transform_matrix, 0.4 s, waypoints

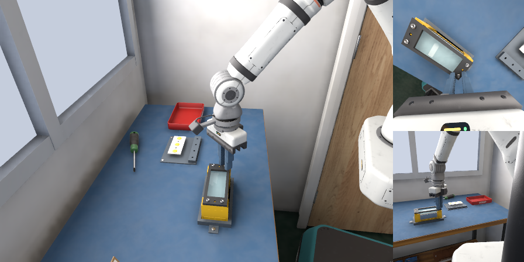R 516 281 882, -1 -1 -100, 85 -53 0, 15. Camera 318 852 1371, 38 -76 -54, -90 -43 -3
matrix: 0.525 0.851 -0.006 0.516 0.851 -0.525 -0.009 0.281 -0.011 0.000 -1.000 0.882; gripper: 0.015

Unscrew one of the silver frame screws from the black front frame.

matrix: 1.000 0.007 -0.008 0.516 0.007 -1.000 -0.009 0.281 -0.008 0.009 -1.000 0.881
